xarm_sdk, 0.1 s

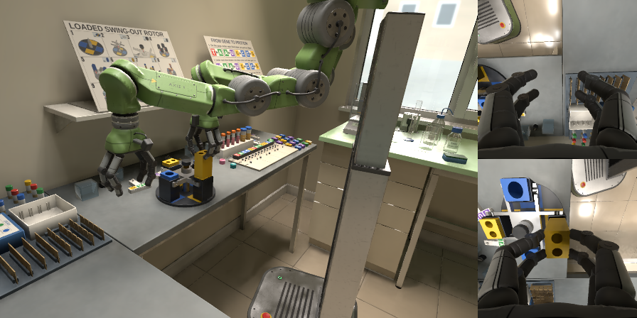R 410 233 184, 0 0 -100, -97 25 0, 33, tips 19 -24 146, 18 24 145, -18 24 146, -18 -25 145. L 462 539 185, -1 0 -100, 31 95 0, 63, tips 18 39 146, 18 -40 146, -18 -40 147, -18 39 146. Base. Camera -13 1083 527, 31 -88 -35, -93 -35 7
right.set_servo_cartesian([410.5, 233.3, 183.8, 179.9, 0.1, -104.3])
right.set_gripper_position(221)
right.move_thumb(18.6, -24.5, 145.7)
right.move_index(18.4, 24.3, 145.4)
right.move_middle(-18.4, 24.0, 145.6)
right.move_ring(-18.4, -24.8, 145.5)
left.set_servo_cartesian([461.8, 538.8, 185.0, -179.9, -0.4, 161.7])
left.set_gripper_position(425)
left.move_thumb(18.3, 39.3, 146.4)
left.move_index(18.4, -39.7, 146.5)
left.move_middle(-18.4, -39.7, 146.8)
left.move_ring(-18.4, 39.5, 146.4)
base.move(0.0, 0.0, 0.0)

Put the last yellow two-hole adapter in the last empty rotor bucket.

right.set_servo_cartesian([410.2, 233.2, 177.9, 179.9, 0.1, -104.3])
right.set_gripper_position(122)
right.move_thumb(18.6, -3.4, 137.1)
right.move_index(18.4, -4.7, 133.3)
right.move_middle(-18.4, -4.9, 133.6)
right.move_ring(-18.4, 4.5, 133.0)
left.set_servo_cartesian([461.8, 538.7, 185.1, -179.9, -0.4, 161.7])
left.set_gripper_position(426)
left.move_thumb(18.3, 39.5, 146.4)
left.move_middle(-18.4, -39.4, 146.7)
left.move_ring(-18.4, 39.8, 146.4)
base.move(-0.1, 0.1, 0.0)
